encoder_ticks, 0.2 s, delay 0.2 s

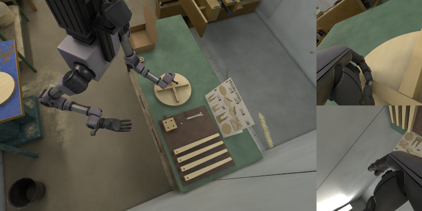R joints -50 15 135 0 25 -172, 310 -285 1375, 53 17 83, 81 18 -56, 96, tips 15 -12 123, 26 105 124, 5 106 125, -16 106 122, -40 102 103. L joints 4 2 65 -36 -76 105, 394 391 924, -1 -1 -100, 8 -100 1, 0, tips 13 -36 107, 22 -55 108, 5 -44 68, -11 -40 60, -27 -38 55. Torso joints 738. Base. Camera 591 -510 2409, -12 38 -92, 91 42 5
1481,2222,3580,2049,2337,87,96,15,-12,123,26,105,124,5,106,125,-16,106,122,-40,102,103,2097,2066,2790,1637,1180,3243,0,13,-36,107,22,-55,108,5,-44,68,-11,-40,60,-27,-38,55,738,0,0,2048

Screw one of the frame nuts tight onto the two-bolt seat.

1480,2220,3580,2047,2337,89,96,15,-12,123,26,105,124,5,106,125,-16,106,122,-40,102,103,1952,2132,2942,1745,1508,2762,0,18,-55,97,20,-38,96,5,-44,64,-12,-42,57,-27,-39,52,738,0,0,2048
